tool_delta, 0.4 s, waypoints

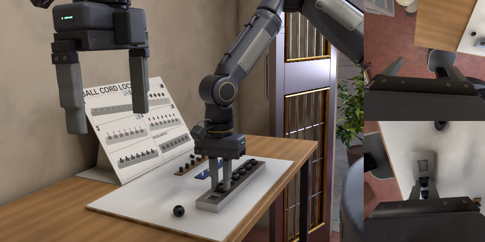R 77 321 795, 0 100 0, -85 0 52, 20. L -87 72 418, 0 100 0, 45 0 89, 110. Camera 369, -1 20 98, 100 5 0

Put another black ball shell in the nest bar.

R500500502500500500511 L500500500500500500500
